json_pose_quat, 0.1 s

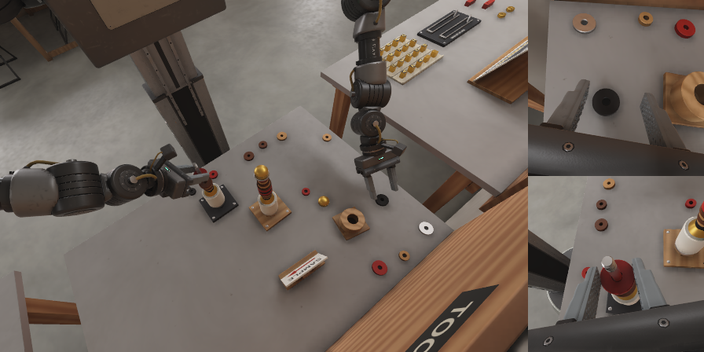R 359 -113 201, -19 68 -71, 96 27 0, 37. L 665 305 59, 69 -17 -71, -25 -97 0, 59. Base. Camera 788 -123 756, -48 22 -85, 57 81 -11
{"right": {"position": [0.359, -0.113, 0.201], "rotation": [0.305, -0.557, -0.737, -0.232], "gripper": 0.037}, "left": {"position": [0.665, 0.305, 0.059], "rotation": [0.046, 0.917, -0.114, 0.380], "gripper": 0.059}, "base": [0.000, 0.000, 0.000]}

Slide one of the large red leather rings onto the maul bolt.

{"right": {"position": [0.359, -0.113, 0.173], "rotation": [0.303, -0.558, -0.737, -0.233], "gripper": 0.001}}
